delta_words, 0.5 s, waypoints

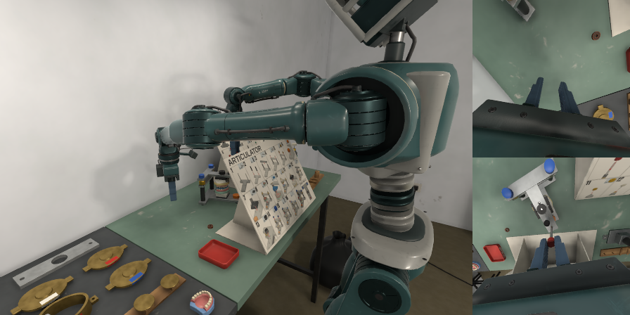R -7 298 958, 1 100 -1, 46 1 89, 14. L -224 411 820, 0 100 -1, 31 -1 -95, 32. Base. Camera 510, 0 32 95, 100 1 0

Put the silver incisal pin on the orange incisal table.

R left 1 down 43 near 1 close 14 L right 0 B500500500
